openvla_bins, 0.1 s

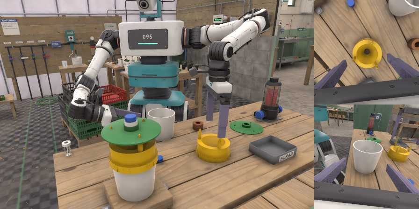R -66 72 898, 91 20 38, 31 32 -90, 128. L 207 74 764, 3 94 34, -5 -34 94, 128. Base. Camera 452, -3 -94 -34

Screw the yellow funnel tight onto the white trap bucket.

137 129 132 128 128 128 255 128 135 131 128 128 128 255 128 128 128
